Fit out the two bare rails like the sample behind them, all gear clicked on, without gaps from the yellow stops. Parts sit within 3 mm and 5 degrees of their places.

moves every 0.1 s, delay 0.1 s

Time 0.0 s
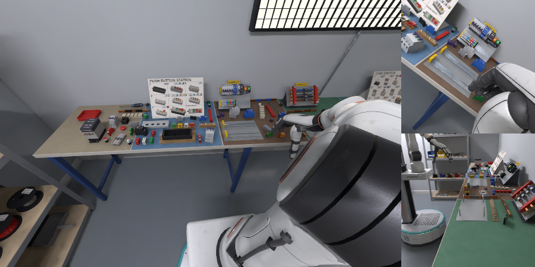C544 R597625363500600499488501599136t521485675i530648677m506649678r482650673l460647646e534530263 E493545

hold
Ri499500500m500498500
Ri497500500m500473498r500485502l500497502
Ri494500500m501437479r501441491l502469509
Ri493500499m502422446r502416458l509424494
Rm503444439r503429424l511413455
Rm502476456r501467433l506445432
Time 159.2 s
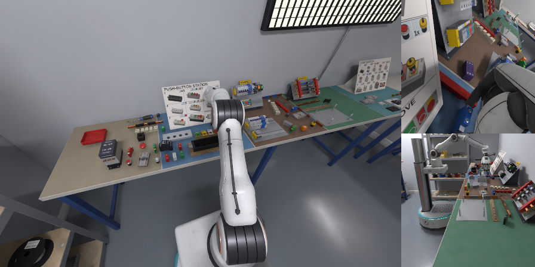C544 R546673458500600500595500531031t521530676i521603678m509562594r486558585l470557576e522572346 E481545

R503452497500498500500
R508445494500494500500m500501497r499501497l500501498
R521453489500486500500m500502498r500502498l500501498
R535470482500477500500
R544487477500471500500
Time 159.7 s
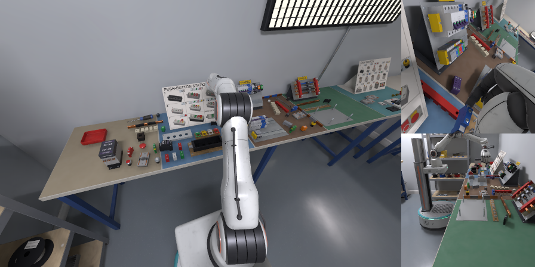C544 R550651456500600501591500542031t521530676i521603678m509563590r486559580l469559573e525560337 E481545

R547495476500468500500r499502499
R542499478500471500500
R534500482501477500500
R527500486501481500500
R526499486501483500500
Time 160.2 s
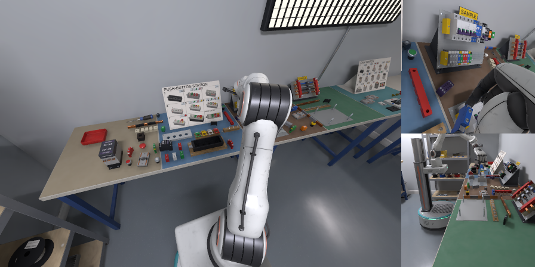C544 R572648445500600500557500582032t521530676i521603678m509564589r485561579l469559572e537546320 E481545

R525499487500484501500
R524499487500485501500
R523499488501485500500
R522499488501485500500
R523499488500484500500
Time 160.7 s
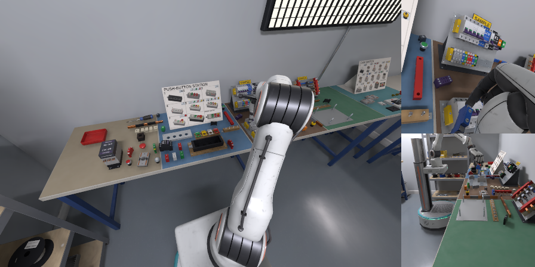C544 R585648438500600500529500596032t521530676i521603678m509564589r485561579l469559572e545545316 E481545

R523499487500483501500
R524499486500483501500
R526502486500482500500
R529511485500479500500
R531520484500478501500
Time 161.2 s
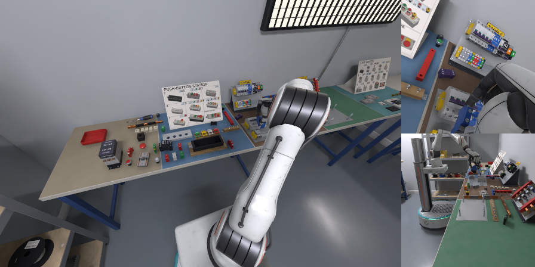C544 R598648432501600500497500600032t521530676i521603678m509564589r485561579l469559572e554547316 E481545

R524529487500484501500
R511533493500492500500
R502524497
hold
hold
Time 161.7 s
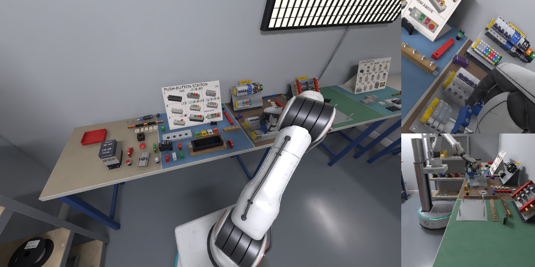C544 R608662427500600500473500596032t521530676i521603678m509564589r485561579l469559572e565556320 E481545

hold
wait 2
R499499499
R498499500
hold
R499499499
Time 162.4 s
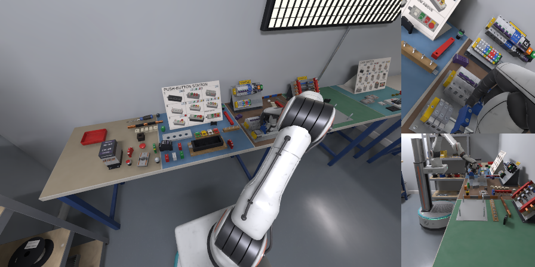C544 R608662427500600500474500596032t521530676i521603678m509564589r485561579l469559572e565556321 E481545

hold
hold
R496507498500500501500t501513498i502487498l500500501
R493515498499500502500t501521496i502479496m500500501r500500501
R493518498t502525495i503476495
R494515499500501501500t502526494i503476494l501500500
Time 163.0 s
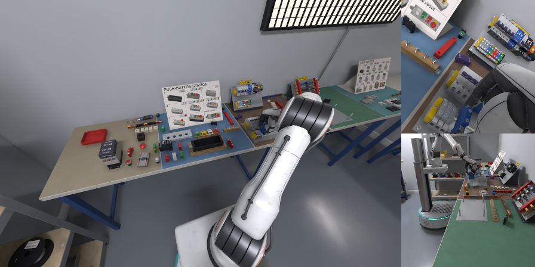C544 R606666427499600500473500596031t521530676i522602678m509564589r485561579l468559572e565557322 E481545

R496511499i503475494m500500499r500500499
R498507499
R499505498
R498504498
R498502499
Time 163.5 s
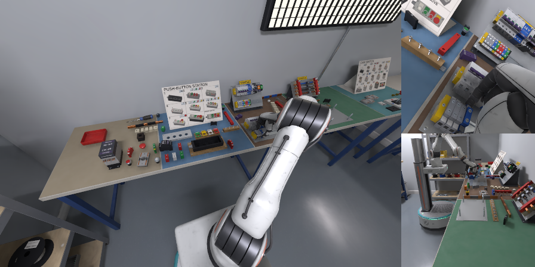C544 R605672427498600499474500597031t521531676i521602678m509564589r486561580l469559572e566559323 E481545

hold
hold
R499505498t503537489i505465489
R499508498t504540488i506461488
R499511499t504541488i506460487
R498514499
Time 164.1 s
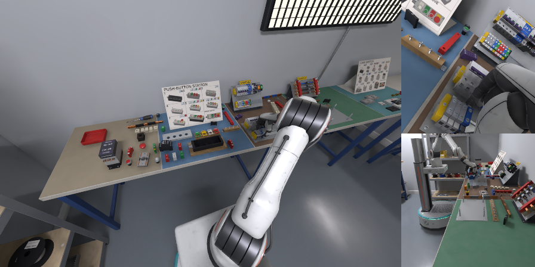C544 R605673427498600500474500597030t521532676i522602678m509564589r486561580l469559572e566559324 E481545

R497515498
R497515498t504541487
hold
hold
R498508499
R499501499
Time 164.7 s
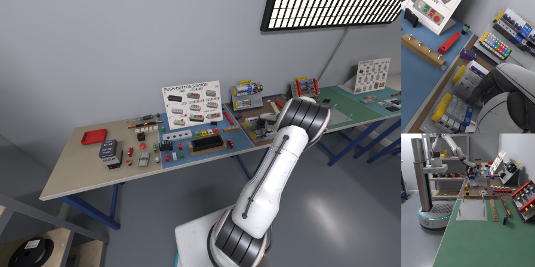C544 R605673428498600500475499597030t521531676i523601678m509564589r486561580l469559572e566559324 E481545

R499498499
R499496499
R499495499
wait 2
R500497499
R500499499
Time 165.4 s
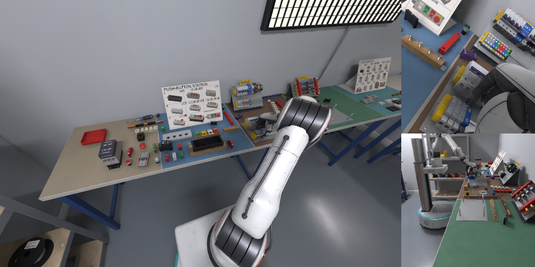C544 R605672427498600499474500597030t521531676i523601678m509564589r486561580l469559572e566559323 E481545

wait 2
Rt502521495i501479495
Rt499500500i500499500
Rt500499500i500501500
Rt500499500i501501500
Rt500499500i500502500
Rt500498500i500502500
Rt500494500i499506500m500499506r500500504l501498504
Rt501495500i499505500m500499508r500499506
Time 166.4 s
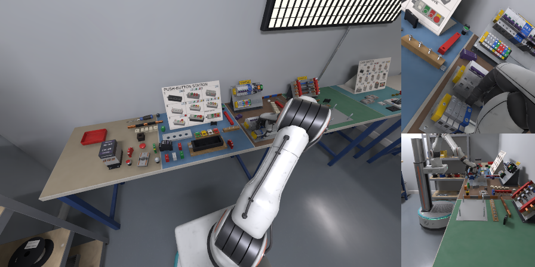C544 R605672427498600499474500597035t521528676i523605678m509564589r486561580l469559572e566559323 E481545

Rt500498500i498502500m500499508r501495507l501498508
Ri499499500m500500509r500498508l501499506
Rt500501500m500500508r500501505
Rm500499506r499501505l500500502
Rm500499503r500500503l500500502
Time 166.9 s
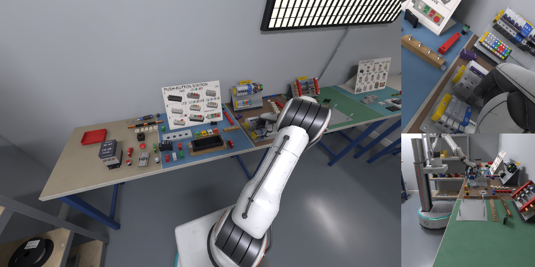C544 R605673427498600499474500597040t521524676i522608678m509562602r486558590l469556581e566559323 E481545

Rl500500502
Rr500499502l501500502
Rl501499501
R499498499l501499501
R499497499
hold
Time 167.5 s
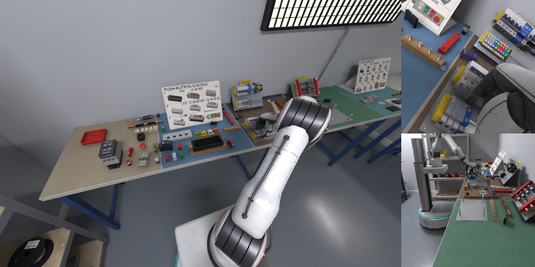C544 R605672427498600499474500597039t521524676i522608678m509561605r486557594l470555584e566559323 E481545

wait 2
Rt500506500i500495500
hold
Ri500495500
Rt500499500i500495500
Rt501517497i502482497m500500499r500500498l500500499
Rt503536490i504465489m500500496r500500496l501500496
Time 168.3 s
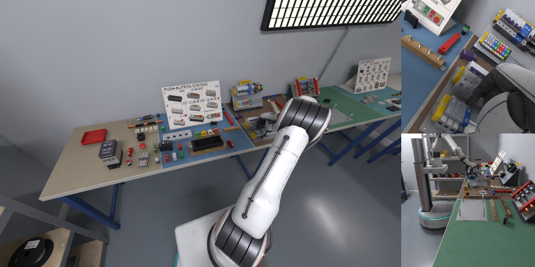C544 R605672427498600499474500597033t521528677i522603678m509561605r486557594l470555584e566559323 E481545

Rt505551482i507451481m500500495r500500496
Rm500500495r500500496l501501496
Rt505551482i507451481m500500495r500500496l501501496
Rm500500496r500500496
Ri506450480m500500496r500501496l500501497
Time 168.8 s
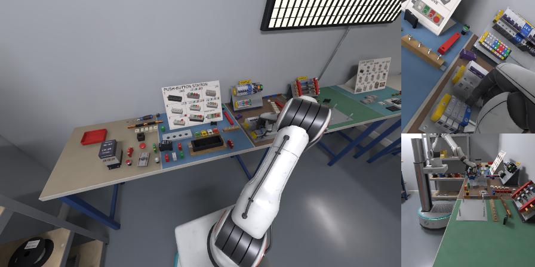C544 R605672427498600500475500597028t522532676i524602678m509561598r486557588l470556578e566559323 E481545

Rm500500496r500501496l500501497
hold
R499502499t505550482m500500496r500501496l500501497
R500506499
R500511499m500501497r499501497l500501498
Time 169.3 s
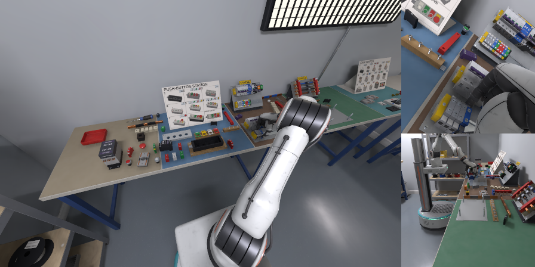C544 R605672427498600500474500597028t521532676i522601678m509562592r486558582l469558574e566559323 E481545

R499514499
R499516499m500502499r499502499l500501499
R499517499
hold
Ri507451481r500502499
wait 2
R500509498
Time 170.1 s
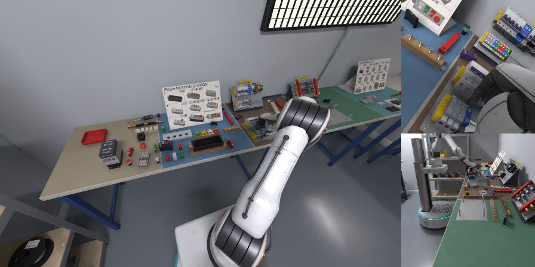C544 R605673428498600500474500597030t521531676i521601677m509564589r486561579l469559572e566559324 E481545

R500502498
R500498499
R500495499
hold
hold
Rt502527494i504474494
